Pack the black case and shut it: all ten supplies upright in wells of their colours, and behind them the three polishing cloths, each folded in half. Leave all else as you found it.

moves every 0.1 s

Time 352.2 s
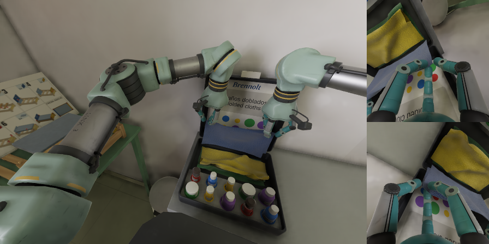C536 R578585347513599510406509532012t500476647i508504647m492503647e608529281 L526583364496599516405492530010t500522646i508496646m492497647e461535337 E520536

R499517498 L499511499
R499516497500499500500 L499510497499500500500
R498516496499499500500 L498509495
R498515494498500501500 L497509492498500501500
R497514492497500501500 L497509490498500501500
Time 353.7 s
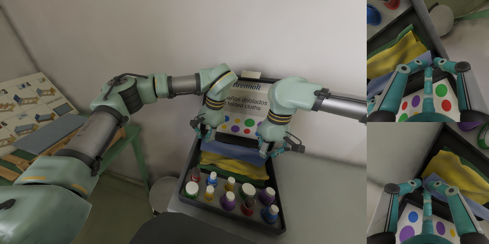C536 R575600337509600499405508531012t500476647i508504647m492503647e612536281 L523596353492600505405491531011t500522646i508496646m492497647e458544339 E520536

R495509488496500501500 L495511486496500501500
R495509488496500501500 L495511486496500501500
R495509488496500501500 L495511486495499502500
R496509488496500502500 L495511487495500502500
R496508488495500502500 L495511487495500502500
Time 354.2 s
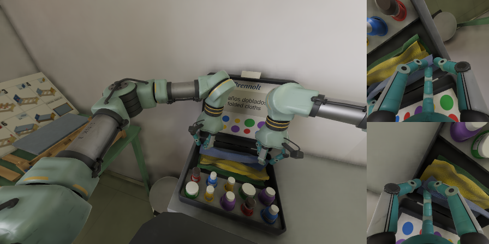C536 R573604332507600494405509530012t500476647i508504647m492503647e613538281 L521601348490600499405491531011t500522646i508496646m492497647e457548340 E520536

R496508488495501502500 L495510486495500502500
R496507488495501501500 L495510486494499502500
R496507488495500501500 L495509486494499502500
R496506488495500502500 L495509486494499502500
R496506488495500502500 L495509485494500502500
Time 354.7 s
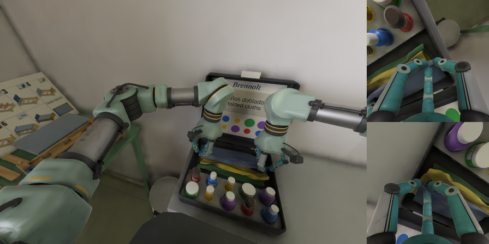C536 R572607328505599487405509530012t500476647i508504647m492503647e613540281 L519605343488599491405491531011t500522646i508496646m492497647e457551340 E520536

R495505487496500502500 L494508485494500502500
R496504487496500501500 L494507485494500501500
R496503488497500501500 L495506486495500501500
R496502489497500501500 L496505488496500501500
R497501492 L497503491
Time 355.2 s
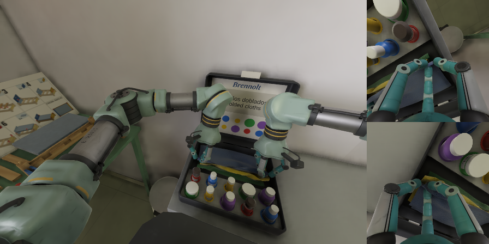C536 R571609323503598482405509530012t500476647i508504647m492503647e614540281 L518608338486598484406492532011t500522646i508496646m492497647e456555340 E520536

R498500494 L498501493498500501500
R499499496499500500500
R499499498
hold
hold
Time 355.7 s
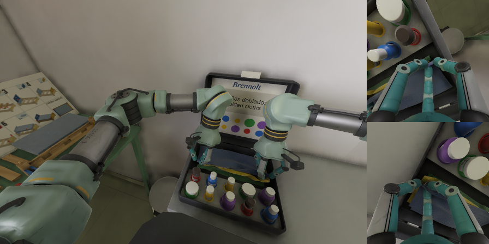C536 R570610323503598481405509530012t500476647i508504647m492503647e614541281 L517609336485597483406491532011t500522646i508496646m492497647e456555340 E520536

hold
R499499498t500503500i512508499m488509500 Lt500499500i512492500m488491500
Ri513509499m486510499 Li514491500m486490499
R499498497499501501500t500503500 L499499498m488491500
R498498496498501501500i504503500m496502500 L499499498499500500500i504498500m496498500
R498498495 L499500497i499500500m501501500
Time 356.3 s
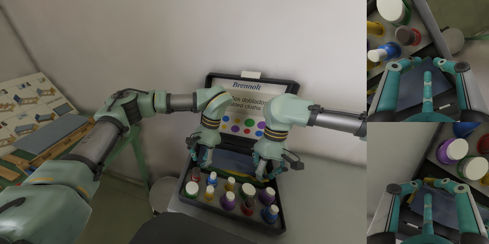C536 R570610322502598480405508530030t500479647i520512646m480512646e614540281 L517609336485597483406491532030t500521646i521488646m480488646e456555340 E520536

R497499493497500501500t500505498i492495498m508495498 L499500497i498501500m502502500
R496499493497500501500t500511495i486491494m514492494 L499500496499500500500
R496499493496500501500t500513494i483490492m517490492 L499499496499500500500
R496499493497500501500t500504499i494497498m505497498 L499499496498500501500
R497499494497500501500t500496503i504503503m496503503
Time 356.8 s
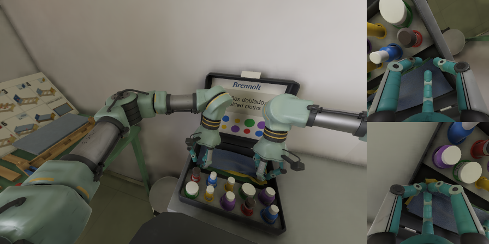C536 R569610320501597476405509530004t500489642i508504642m492504642e613540281 L517609335485597481406492532027t500521646i519489646m482490646e456556340 E520536

Ri505504503m495504503
R499499496i505503503m496503503 L500499498
Rm497501502
R499498498t500499501
Ri501501501m498501501
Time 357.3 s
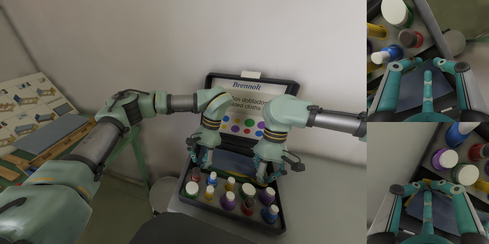C536 R569610319500597474405508530016t500484646i513508645m486508646e613540281 L517609335484597480406491532027t500521646i519489646m482490646e456556340 E520536

hold
hold
R500497499 L499497499
R500495500501500500500 L499494499
R500490500502500499500 L499489500502499499500
R501485500503500499500 L499484501
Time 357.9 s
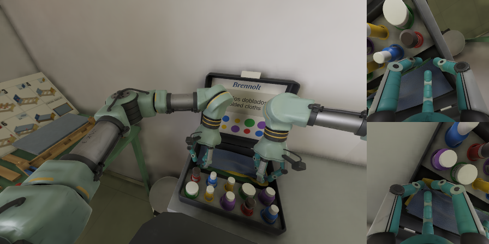C536 R569608319501597475405508530017t500484646i514508646m485509646e613539281 L517607335485597481406492532027t500521646i519489646m482490646e456555340 E520536

R501479500503500499500t500495501i504502501m497502501 L499478502504500498500
R502474501504500499500 L498474502504500498500
R503471501505500499500t500496500 L498471502505500497500
R503469500507500499500i502501500 L497469503506500496500
R504468499509500500500 L496468503507500495500
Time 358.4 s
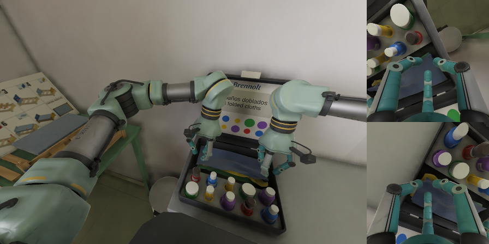C536 R570598320502598482405508530025t500479647i518510647m482510647e614533278 L517598336488598487405493531027t500521646i519489646m482490646e454549340 E520536

R504467499511500501500 L495468503508500493500
R505468499511500501500 L494469503508500493500e486490499
R504469499510500501500 L495471503508500493500e486491499
R504473499509500501500 L495474504506500494500e487490498
R503477499507500501500 L496478503505500495500e490490498
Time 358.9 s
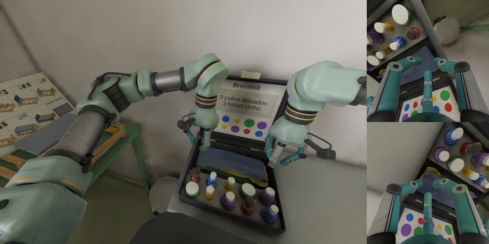C536 R572587320500600495405502531026t500479646i518511647m482510647e618527271 L515587338497600497405498531027t500521646i519489646m482490646e449544340 E520536

R503482499506500501500 L497483502504500496500
R502487499 L497488501
L498493500
R500496499 L499496500501500499500
hold
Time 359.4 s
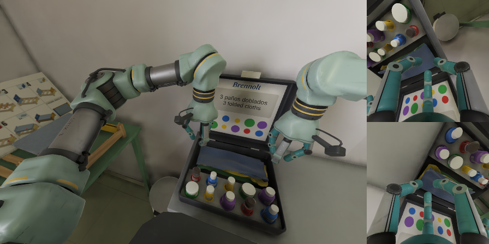C536 R572583320500600499405500531026t500479646i518511647m482510647e620525268 L514583339500600500405500530027t500521646i519489646m482490646e446541339 E520536

hold
hold
B499500500
B490500500
B475500500
B460500500
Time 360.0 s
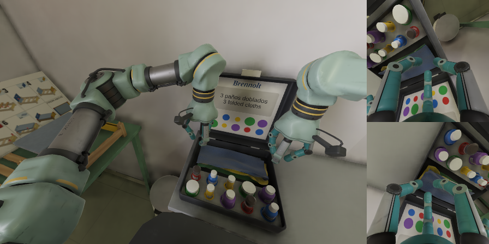C537 R572584318499600499405500531026t500479646i518511646m482510647e619525265 L514584337500600499405500530027t500521646i519489646m482490646e445541335 E520536

B453500500
B455500500
B467500501
B484500501
hold
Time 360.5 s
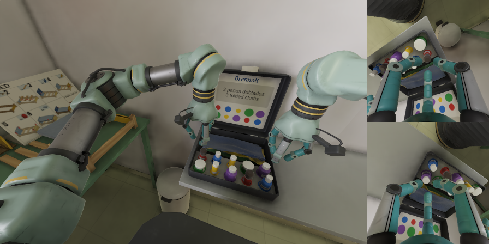C536 R573582321500600500405500533026t500479646i518511647m482510647e620525271 L516581341501600501405500532027t500521646i519489646m482490646e448540344 E520536

hold
hold
hold
hold
hold
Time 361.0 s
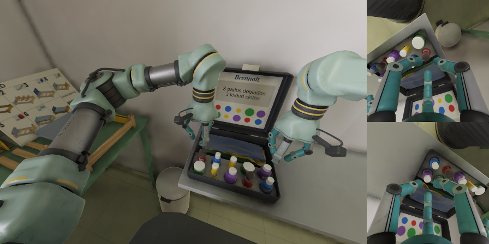C536 R574580321500600500405500532026t500479646i518511647m482510647e621522269 L517580341500600500405500531027t500521646i519489646m482490646e448538341 E520536

hold
hold
hold
hold
hold
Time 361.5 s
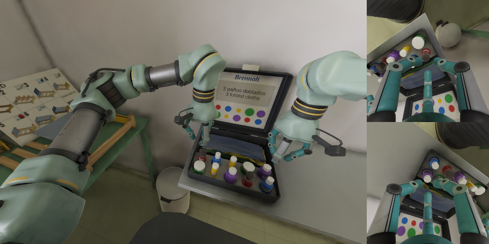C536 R575581322500600499405500532026t500479646i518511647m482510647e621522269 L517580341500600500405500531027t500521646i519489646m482490646e448538342 E520536

hold
hold
R499497501501501500500t500492500i507504500m492504500 L498499500
R498495502501503500500t500483500i515508500m485509500 L496499500
R497490504503506500500t500477500i521512500m479512500 L493498500500499500500
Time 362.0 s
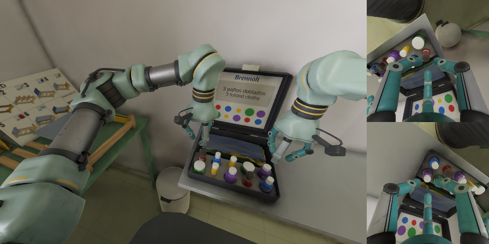C537 R570582321500600500405500532040t500471647i524514647m476514647e617524268 L512582340500600500405500531027t500521646i519489646m482490646e444540339 E520536

R495486507504510500500t500474500i523513500m477514500 L489498500
R493480511506514500500t500481500i518511500m482510500 L485497501500498500500
R492476514507517500500m489506499 L482497502500498500500
R491472517508519500500 L480497503500497500500
R491471518509521501500i502501500 L478497503500497500500
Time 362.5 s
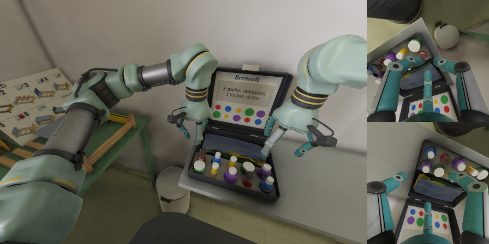C537 R568575325500600507413497548095t500445647i548528647m452527647e614518268 L507581340500600500404500528027t500521646i519489646m482490646e439540339 E520536

R490470518509521501500 L478497502500497500500
R490470518509522501500 L478497502500497500500
R490470518509522500500 L479497502500497500500
R490470519510522500500 L479497502500497500500
R491470520510522500500 L480497501500497500500
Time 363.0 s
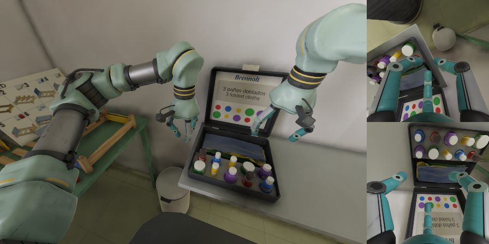C537 R564564333503598519430489571096t500444647i548528647m452528646e608509268 L499581342501600500403500525027t500521646i519489646m482490646e431540337 E520536

R492471522510521500500 L480497501
R492471523509521501500 L480497500500497500500
R493473524509521501500 L480498500
R494474525510521503500 L481498500500497501500
R495475526512520504500 L482498500500497501500
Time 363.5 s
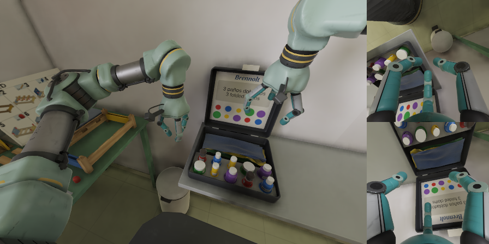C537 R561553343509595529453479586096t500444647i548528647m452528646e599502270 L491580342501600500402501521027t500521646i519489646m482490646e423540336 E520536

R496476527513519506500 L482498499500497501500
R498478528513518506500 L483498499500497500500
R498479529513518507500 L483498499500497500500
R498479531513519507500 L483498499500496500500
R498479532514519506500 L483498498500496500500
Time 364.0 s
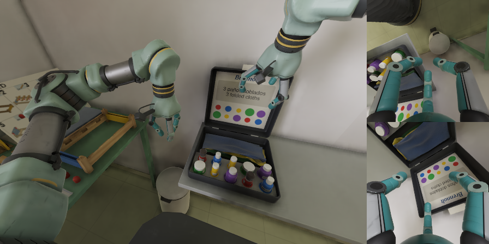C537 R560545355510590542478461590096t500444647i549528647m452528646e593499272 L484580342500600500401500517027t500521646i519489646m482490646e417540333 E520536

R499479533514519506500 L483498498
R498480533513518506500 L483498497500497500500
R499480533513518507500 L484498497500497500500
R499480533513518507500 L485498497500497500500
R499480532513518506500 L485499497500497500500
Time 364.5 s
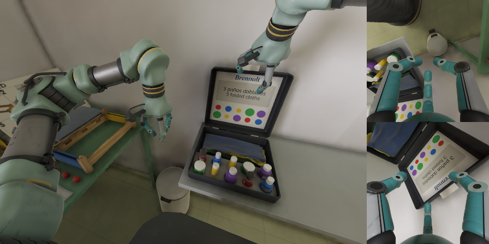C537 R559537369514583553505446584096t500444647i549528647m452528646e585498276 L478580342500600500401500512027t500521646i519489646m482490646e411541331 E520536

R499482528512516505500 L487499498500497500500
R499485523510513504500 L489499498500497500500
R500488516508510503500 L492498498
R501492511505507503500
R501494505 L498498498
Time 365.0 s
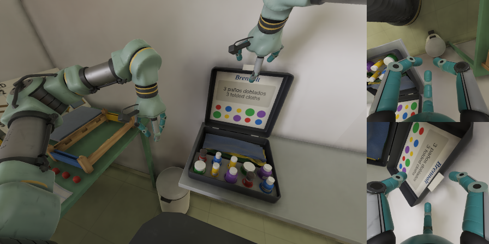C537 R559531378520577560522437574096t500444647i549528647m452528646e578499280 L473580341501600500400501509027t500521646i519489646m482490646e407541329 E520536

hold
hold
hold
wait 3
R502499498 L501499498
L502499498
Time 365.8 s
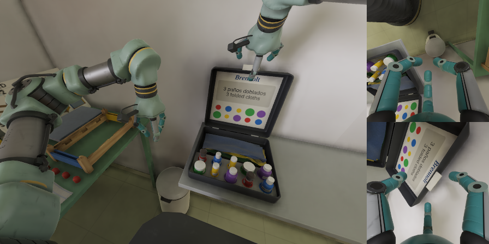C537 R559531379520577561524436573096t500444647i549528647m452528646e577499280 L473580341501600500400501509027t500521646i519489646m482490646e407541329 E520536

hold
hold
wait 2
Rt500505500i496498500m505497500
R501500499
R501502501i496498500
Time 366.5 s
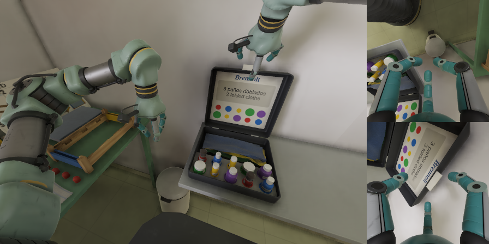C537 R559531379520577561524436573089t500448647i546527647m455526646e578499280 L473580341501600500400501509027t500521646i519489646m482490646e407541329 E520536

R502505503501500500500t500501500i497498500m503498500
R503507505t500507499i490494499m511494499
R504509506t500503500i497498500m504498500
R504510506t500499500i501501500m498501500
R504510507t500497500i504502500
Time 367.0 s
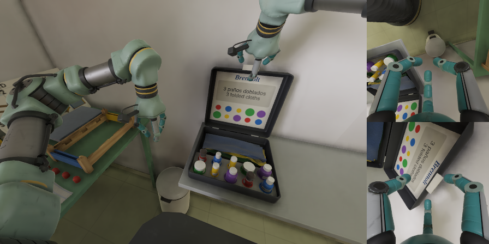C537 R560534382520577561524436573078t500452647i541524647m461523646e578501282 L473580341501600500400501509027t500521646i519489646m482490646e407541329 E520536

R503510507t500498500
R504510507m498501500
R504509506
R504508505
R502506503
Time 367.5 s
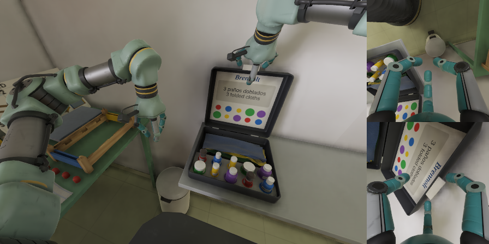C537 R561538385520577561524436573084t500450646i543525647m457525646e578504284 L473580341501600500400501509027t500521646i519489646m482490646e407541329 E520536

R502504502
hold
hold
hold
hold
Ri491495500m508496500
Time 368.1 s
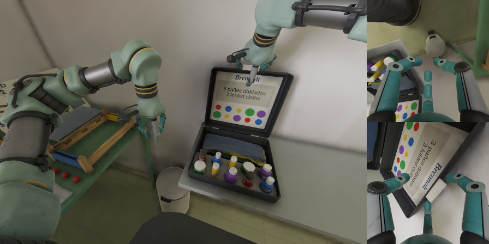C537 R562540386520577561524436573083t500450646i543525647m457525646e577505285 L473580341501600500400501509027t500521646i519489646m482490646e407541329 E520536

hold
Ri492495500m508496500
Ri492496500m507496500
Ri492496500m507496500
Rm507496500
Rm508496500
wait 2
R500499497m507497499
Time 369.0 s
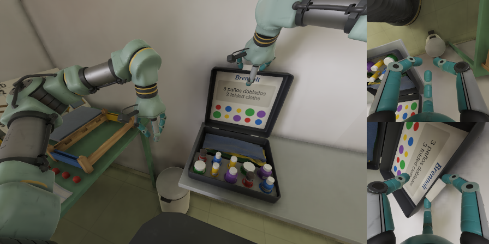C537 R562539386520576561524435573072t500450646i537520648m465520648e578505285 L473580341501600500400501509027t500521646i519489646m482490646e407541329 E520536

R499499494499500500500
R497498490
R496497485498500500500
R494497480498500501500
R493497476497500501500e504489490
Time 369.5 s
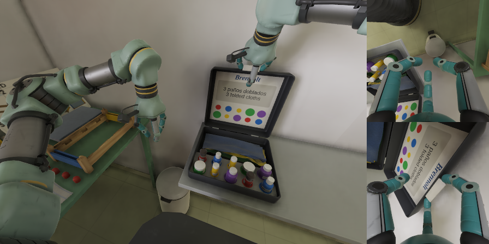C537 R560539382520577560524437574072t500450646i536520648m464519648e579503283 L473580341501600500400501509027t500521646i519489646m482490646e407541329 E520536

R492497473497500501500e505487488
R492498472497500501500e505487487
R492499471497500501500
R491500471496500501500
R491500471496500501500
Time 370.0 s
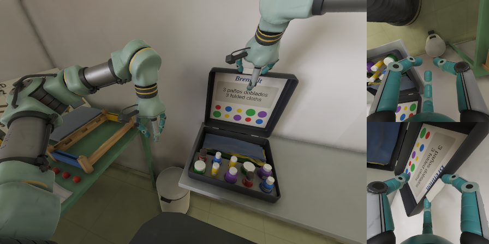C537 R557538371519580557525440576072t500450647i536520648m464519648e581497277 L473580341501600500400501509027t500521646i519489646m482490646e407541329 E520536

R491501471496500502500
R492502472497500502500
R492503472497500502500
R493503475497500501500
R494503479497500501500
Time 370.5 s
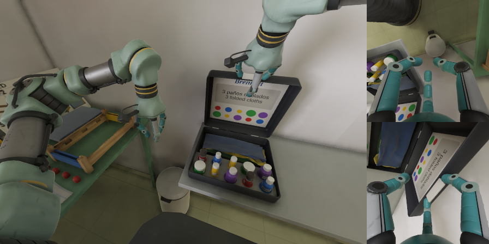C537 R553539361518582554526443578072t500450647i536519648m464519648e584493272 L473580341501600500400501509027t500521646i519489646m482490646e407541329 E520536

R496502484
R498501489
R499500493
hold
hold
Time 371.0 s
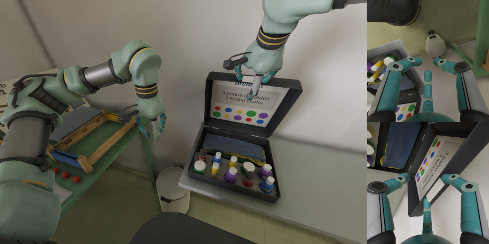C537 R552540358517583553526445579072t500450647i536519648m464518648e585492270 L473580341501600500400501509027t500521646i519489646m482490646e407541329 E520536

hold
R501499497
R500499496499500500500
R499500492
R497502488499500501500
R495504482499500501500
R494505478
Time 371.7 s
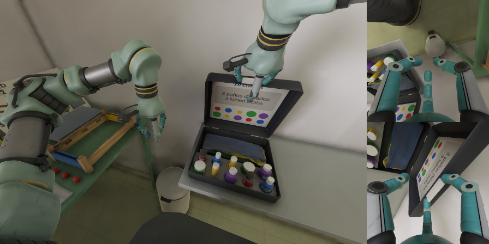C537 R551541355517584552526446580072t500450646i536519648m464518648e585491269 L473580341501600500400501509027t500521646i519489646m482490646e407541329 E520536

R493507474498500501500
R492509472
R491511471498500501500
R491511471498500501500
R492512471
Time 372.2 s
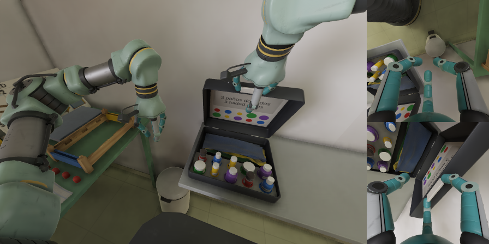C537 R548545345516585550527447581071t500450646i536518648m464518648e587488264 L473580341501600500400501509027t500521646i519489646m482490646e407541329 E520536

R492513472498500500500
R492514472498500500500
R492515473498500501500
R492516473498500501500
R492517474498500501500
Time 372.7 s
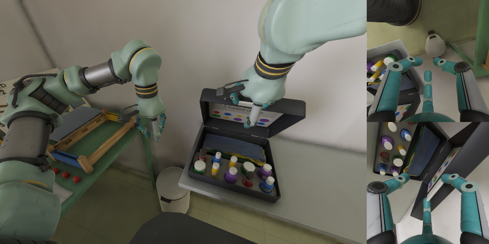C537 R545551335516586548527449582071t500450646i536518648m464518648e587486260 L473580341501600500400501509027t500521646i519489646m482490646e407541329 E520536

R492518474498500501500
R493519475498500501500
R493519475498500501500
R493520476498500501500
R493521477498500501500
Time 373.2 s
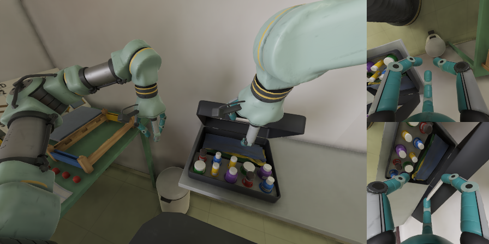C537 R542559326515588546527452583071t500450647i536518648m464518648e587485259 L473580341501600500400501509027t500521646i519489646m482490646e407541329 E520536

R494522478498500501500
R494522479498500501500
R494523479
R494524480498500500500
R495525480498500500500
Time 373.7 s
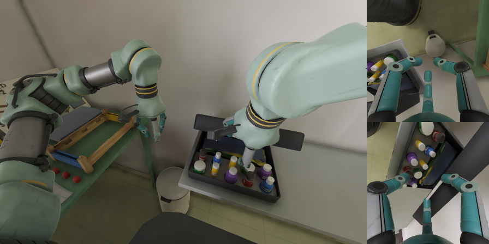C537 R539568318514589544528454584071t500450646i536518648m464518648e586485260 L473580341501600500400501509027t500521646i519489646m482490646e407541329 E520536

R495525482498500501500
R495526483498500501500
R496526484498500501500
R496527484498500501500
R496527485498500501500
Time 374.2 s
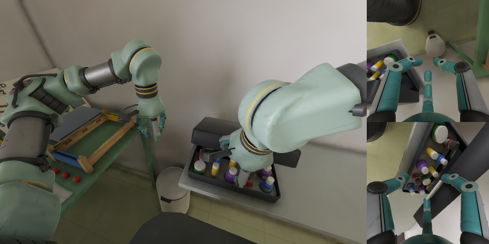C537 R537579312513590541528457586071t500450646i536518648m465518648e583486264 L473580341501600500400501509027t500521646i519489646m482490646e407541329 E520536

R496528486
R497528488498500500500
R497528489498500500500
R498528490498500501500
R498528491
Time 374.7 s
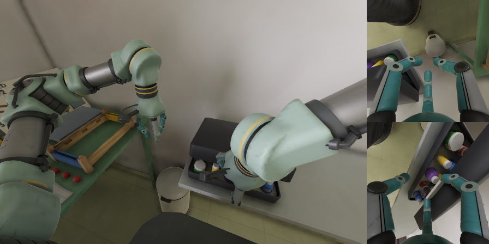C537 R536590308513591539528459587071t500450647i536518648m465518648e579490271 L473580341501600500400501509027t500521646i519489646m482490646e407541329 E520536

R498526492499500501500
R499525493499500501500
R499522494
R499520495499500501500
R500518496499500500500
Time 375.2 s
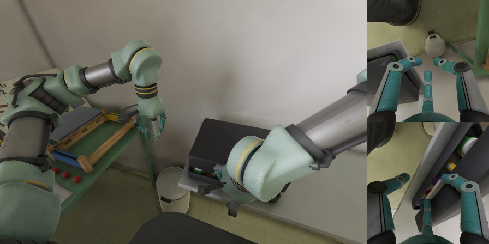C537 R535601306512592537529461587071t500450646i536518648m465518648e577496278 L473580341501600500400501509027t500521646i519489646m482490646e407541329 E520536

R500516496499500500500
R500514497499500500500
R500512497
R500510498
R501507498
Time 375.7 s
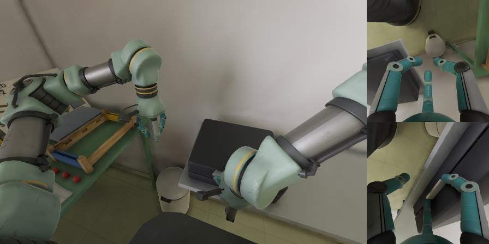C537 R535607305512593536529462588071t500450646i536519648m465518648e576500282 L473580341501600500400501509027t500521646i519489646m482490646e407541329 E520536

R501504498
R501502498
R500501498
hold
hold
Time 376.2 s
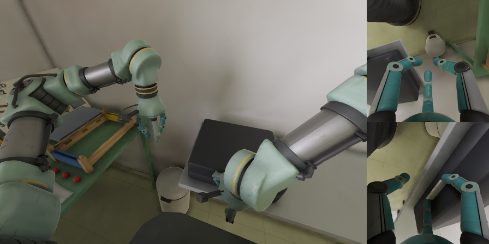C537 R535608305512592536529462588072t500450646i536519648m465519648e575501283 L473580341501600500400501509027t500521646i519489646m482490646e407541329 E520536

hold
R501501498i496499500m504499500
Ri500500501m501500500
Rt500498500i501501500m499501500
Rt500497500i502501500m498501500
Rt500495500i503502499m496502500
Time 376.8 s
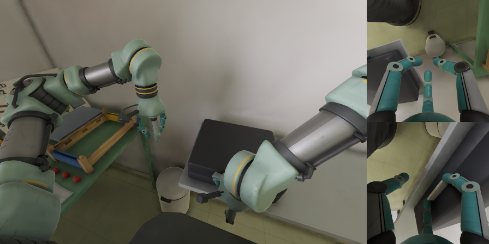C537 R535608305512593536529462588076t500448647i539520648m463519648e575502284 L473580341501600500400501509027t500521646i519489646m482490646e407541329 E520536

Rt500495500i507505499m492505499
Rt500499500m492506499
Rt500503500i504504499m495504499
Rt500504500i501502499
Rt500503500
Rm500501500
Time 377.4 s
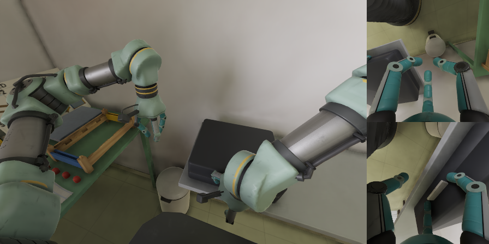C537 R535608305512593536529462588087t500448647i544525647m455525647e575502284 L473580341501600500400501509027t500521646i519489646m482490646e407541329 E520536

hold
R501497498499500500500
R500494498499500501500
R500488498498500501500
R499480497497500502500
R499471495495500502500e515484480
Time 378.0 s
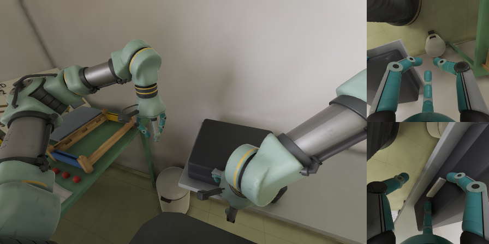C537 R535605304511594533529465589087t500449647i544526647m456526647e577500281 L473580341501600500400501509027t500521646i519489646m482490646e407541329 E520536

R500462493493500503500
R505459492492499503500
R514460490492498502500
R524466490492494502500
R532474490493490500500
